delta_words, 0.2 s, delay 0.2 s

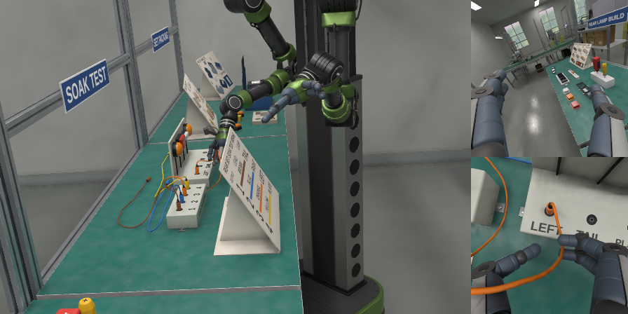R -148 681 1935, -47 88 -3, -21 -8 98, 23, tips 0 -21 130, 12 20 130, -12 19 130. L 111 304 1235, -22 7 -97, -87 43 23, 126, tips 0 75 145, 12 -74 147, -12 -74 147. Base. Camera 1556, -3 32 95, 100 9 0

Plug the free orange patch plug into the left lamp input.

R right 4 away 2 tipaway 0 open 21t500489500i500514501m500511501 L right 0 tipaway 0 B500500500
